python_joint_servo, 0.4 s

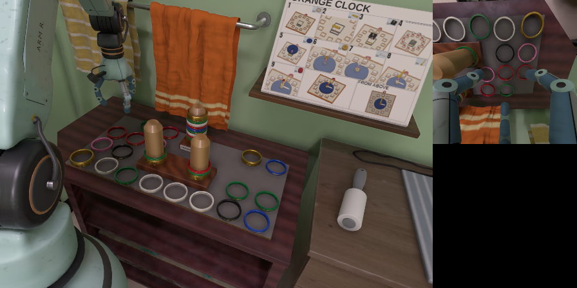R joints -22 25 102 -4 46 -33, 445 186 961, 0 0 -100, 53 85 0, 81, tips 0 -49 147, 42 24 146, -42 24 147. Torso joints 281. Base. Camera -165 -337 1411, 75 24 -62, 36 -93 8
arm.servo_j([-0.389, 0.436, 1.779, -0.071, 0.810, -0.582])
arm.gripper.move(0.081)
arm.move_thumb(0.000, -0.049, 0.147)
arm.move_index(0.042, 0.024, 0.146)
arm.move_middle(-0.042, 0.024, 0.147)
torso.move(0.281)
base.move(0.000, 0.000, 0.000)

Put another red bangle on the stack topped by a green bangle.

arm.servo_j([-0.475, 0.661, 1.588, -0.079, 0.777, -0.466])
arm.move_index(0.043, 0.025, 0.146)
